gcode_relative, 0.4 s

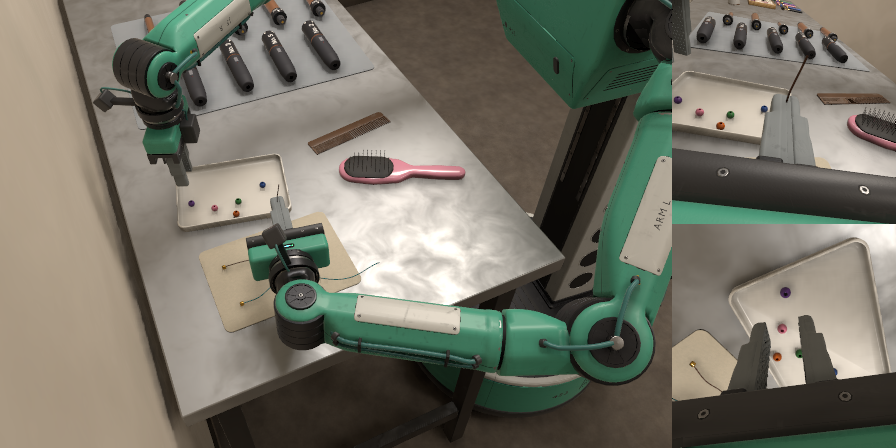R 761 -21 92, -2 0 -100, -32 -95 1, 24. L 631 127 113, -9 -99 -6, -100 9 1, 0. Base. Camera 716 741 789, -18 -62 -76, -95 31 -3

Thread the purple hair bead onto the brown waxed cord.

T1 G91 G1 X3.6 Y-5.0 Z-48.1 A0.3 B-0.6 C-2.0 S24.0
T2 G91 G1 X0.0 Y0.0 Z0.0 A0.0 B0.0 C0.0 S0.3
